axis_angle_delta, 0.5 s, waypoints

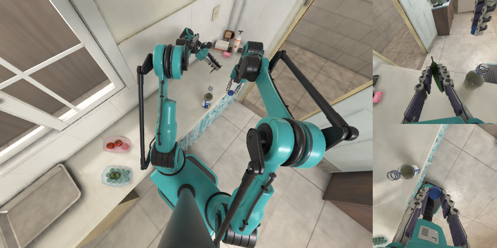R 558 178 278, 0 0 -100, 25 -97 0, 30. L 654 364 287, 37 -71 -60, -91 -40 -9, 16. Camera 20 45 877, 30 28 -91, 68 -73 0

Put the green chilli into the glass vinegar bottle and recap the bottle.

right position: 0.0 0.0 0.0; gripper: 2.1
left position: -7.9 -3.3 5.6; rotation: -0.92 -0.39 0.11 24.1; gripper: 1.4
